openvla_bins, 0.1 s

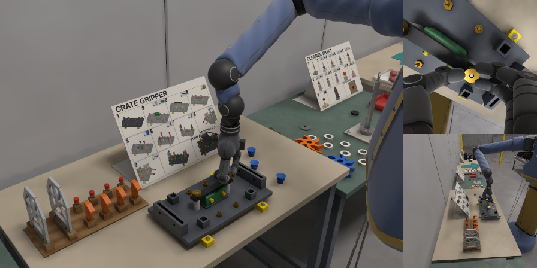R 83 142 1403, -2 85 53, 29 -50 81, 15, tips 0 -19 158, 15 18 159, -15 19 159. Base. Camera 919, 1 -86 -50

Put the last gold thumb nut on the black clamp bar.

127 129 128 126 160 147 1 128 128 128 128 128 128 128 128 128 128 128 128
